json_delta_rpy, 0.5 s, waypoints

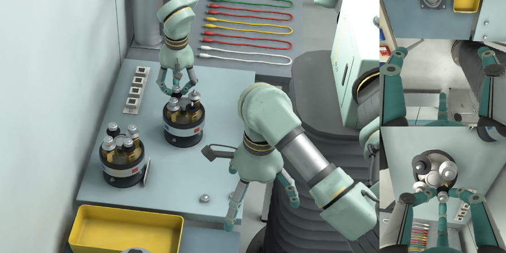R 510 -108 153, 0 0 -100, 92 -40 0, 28, tips 0 -22 147, 19 12 147, -19 11 147. L 329 412 329, 0 0 -100, 45 -89 0, 142, tips 0 82 147, 71 -41 147, -71 -41 147. Base. Camera 429 1178 1266, 2 -71 -70, -100 -5 2

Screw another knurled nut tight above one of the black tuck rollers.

{"right": {"position": {"x": 0.6, "y": 0.6, "z": 0.0}, "rotation": {"roll": -0.1, "pitch": 0.1, "yaw": -13.5}, "grip": 0.03, "thumb": {"thumb_x": 0.0, "thumb_y": 9.3, "thumb_z": -2.6}, "index": {"index_x": -8.4, "index_y": -5.8, "index_z": -2.5}, "middle": {"middle_x": 8.4, "middle_y": -4.4, "middle_z": -2.7}}, "left": {"position": {"x": 0.0, "y": -0.2, "z": -0.1}}, "base": {"forward": 0.0, "left": 0.7, "turn_left": 0.0}}
